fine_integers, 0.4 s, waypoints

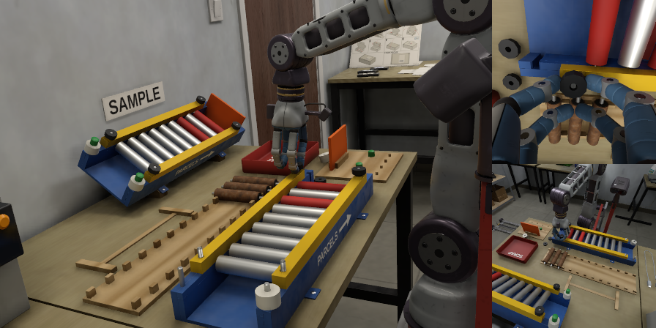R 649 -83 88, 9 1 -100, -11 99 0, 23, tips 19 -20 147, 18 19 147, -18 8 143, -18 -8 143. Camera 205 887 434, 48 -83 -30, -88 -47 -10
64923,-8304,8811,-1651,30433,30,2300,1855,-1967,14690,1842,1932,14654,-1842,840,14338,-1842,-813,14320

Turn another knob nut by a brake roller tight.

64440,-9722,8819,12606,27848,-631,830,1847,-1473,14591,1842,1460,14476,-1842,1340,14538,-1842,-1413,14520
